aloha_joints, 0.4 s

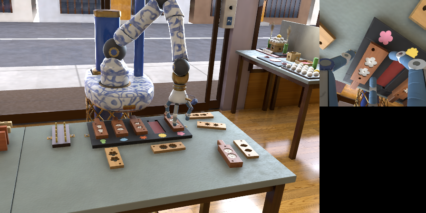R joints -75 38 -36 128 49 31 90, 311 246 63, -2 1 -100, 0 -100 -1, 82, tips 0 -52 147, 41 25 147, -40 25 147. Torso joints 577. Base. Camera 1561 -266 664, -88 30 -37, 30 95 5
[-1.312, 0.661, -0.635, 2.229, 0.858, 0.533, 1.567, 0.58, 0.000, -0.052, 0.147, 0.041, 0.025, 0.147, -0.040, 0.025, 0.147, 0.577, 0.000, 0.000, 0.000]

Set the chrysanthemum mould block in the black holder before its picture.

[-1.222, 0.835, -0.700, 1.882, 0.804, 0.746, 1.663, 0.59, 0.000, -0.050, 0.147, 0.043, 0.025, 0.147, -0.043, 0.026, 0.147, 0.576, 0.000, 0.000, 0.000]
